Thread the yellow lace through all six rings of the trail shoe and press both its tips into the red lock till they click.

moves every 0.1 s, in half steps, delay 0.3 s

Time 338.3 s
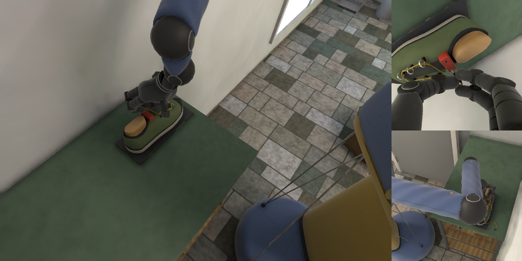C558 R465662375451584523416461463000t500493659i515507661m485508658e525534446

R514498488t500507495m500498499
R506498494502500502500
R502498498t500508495
hold
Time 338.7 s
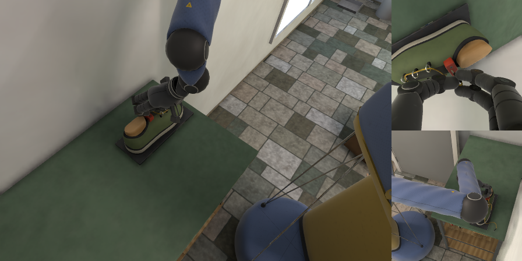C558 R469663372444579523421457457000t500493659i515507661m485507658e523536444

hold
hold
hold
R502494496500484504500e537506545
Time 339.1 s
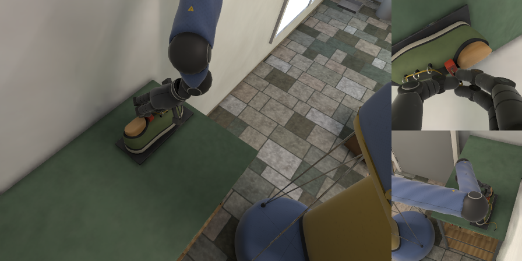C558 R470663372443579524421456456000t500493659i515507661m485506658e522536443

R500494496500468508500
R502492498500464508500i500490495m500498499
R502492498498464508500t500508495e599526601
R502494496498464510500t500508494e605530599
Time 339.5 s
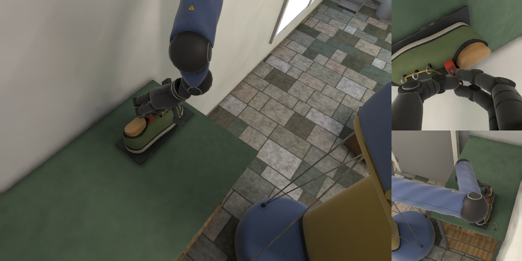C558 R469663372442578521424456453000t500494659i515507661m485506658e524536446

R502494496498464510500t500508495
R502494496496466512500t500505497i500493497m500500501
R502496498491468518500t500503498i500495498m500502502
R504494500489470522500e610546574
